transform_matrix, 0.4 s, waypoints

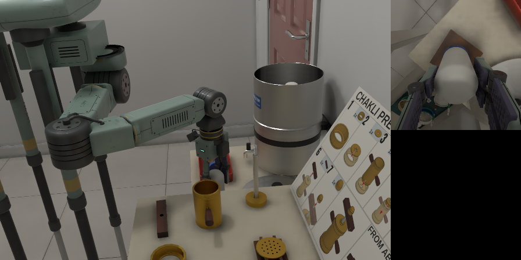R 526 -159 105, 0 0 -100, 64 77 0, 49. Base. Camera 542 -1100 744, -6 89 -45, 100 2 -8
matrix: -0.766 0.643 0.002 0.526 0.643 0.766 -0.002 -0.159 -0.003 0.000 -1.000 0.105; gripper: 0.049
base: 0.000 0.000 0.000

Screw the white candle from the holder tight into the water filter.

matrix: -0.871 0.489 0.053 0.565 0.490 0.871 0.019 -0.118 -0.037 0.042 -0.998 0.235; gripper: 0.040
